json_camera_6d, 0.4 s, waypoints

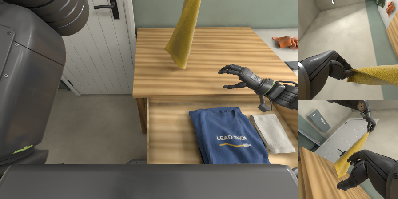R 323 -87 500, -55 -6 83, -50 -78 -38, 63, tips 12 1 105, 18 77 105, 4 77 105, -11 78 102, -23 76 91. L 168 -434 314, -13 -50 86, -80 56 20, 0, tips 12 -33 105, 17 -43 106, 4 -41 106, -11 -38 102, -23 -40 92. Base. Head 0 57. Camera 636, 0 -54 -84
{"right": {"position": [0.323, -0.087, 0.500], "rotation": [-0.666, 0.629, -0.400, -0.501, -0.775, -0.384], "gripper": 0.063, "thumb": [0.012, 0.001, 0.105], "index": [0.018, 0.077, 0.105], "middle": [0.004, 0.077, 0.105], "ring": [-0.011, 0.078, 0.102], "little": [-0.023, 0.076, 0.091]}, "left": {"position": [0.168, -0.434, 0.314], "rotation": [0.581, 0.664, 0.471, -0.804, 0.560, 0.202], "gripper": 0.000, "thumb": [0.012, -0.033, 0.105], "index": [0.017, -0.043, 0.106], "middle": [0.004, -0.041, 0.106], "ring": [-0.011, -0.038, 0.102], "little": [-0.023, -0.040, 0.092]}, "base": [0.000, 0.000, 0.000], "head": [0.000, 1.001]}

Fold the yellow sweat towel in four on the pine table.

{"right": {"position": [0.322, -0.087, 0.500], "rotation": [-0.666, 0.629, -0.400, -0.501, -0.775, -0.384], "gripper": 0.063, "thumb": [0.012, 0.001, 0.105], "index": [0.018, 0.076, 0.105], "middle": [0.004, 0.077, 0.105], "ring": [-0.010, 0.077, 0.102], "little": [-0.023, 0.078, 0.091]}, "left": {"position": [0.164, -0.431, 0.312], "rotation": [0.437, 0.692, 0.575, -0.876, 0.473, 0.096], "gripper": 0.000, "thumb": [0.014, -0.048, 0.100], "index": [0.016, -0.033, 0.102], "middle": [0.004, -0.037, 0.103], "ring": [-0.011, -0.038, 0.102], "little": [-0.023, -0.040, 0.092]}, "base": [0.000, 0.000, 0.000], "head": [0.000, 1.000]}
